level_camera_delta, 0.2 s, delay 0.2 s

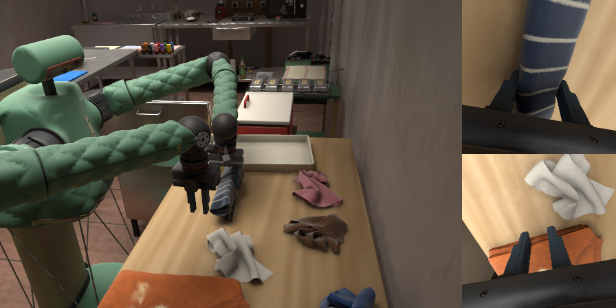R -107 564 802, 0 100 0, 96 0 -27, 24. L -41 676 1109, 0 100 0, -98 0 19, 50. Base. Camera 746, -2 46 89, 100 4 0

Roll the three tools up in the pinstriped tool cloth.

R500500500 L500499500500500500496 B500500500
